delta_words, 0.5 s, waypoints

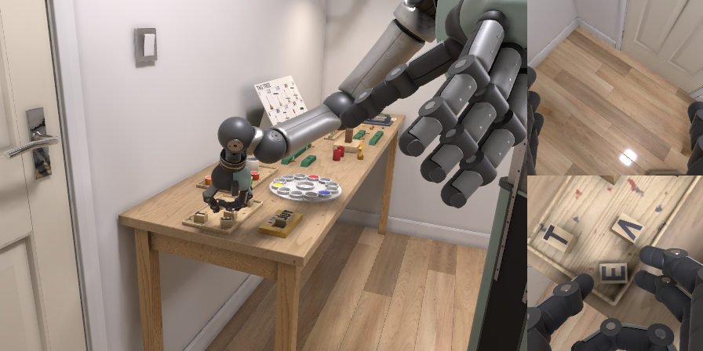R -77 439 1046, -10 89 44, 97 -1 24, 35, tips 0 -28 145, 23 29 146, 0 24 147, -23 -22 97. L 98 76 334, -71 70 -12, -16 1 99, 126, tips 0 76 145, 23 -74 147, 0 -74 147, -23 -74 147. Base. Camera 504, 1 32 95, 100 -3 0

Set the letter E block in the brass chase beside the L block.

R left 2 down 4 cw 2 close 1t500500500i500500500m500500500r500500500 L up 1 away 1 B500500501
